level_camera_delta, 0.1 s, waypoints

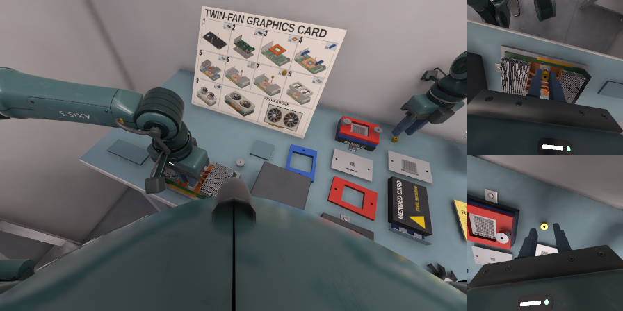R 515 426 396, -1 100 2, 99 1 10, 32. L -109 408 221, 0 100 0, -91 0 41, 15. Base. Head 0 54. Camera 471, 0 81 58, 100 0 0

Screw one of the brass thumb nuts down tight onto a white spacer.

R500500500500499501500 L500505500500501500495 B500500500 E498500
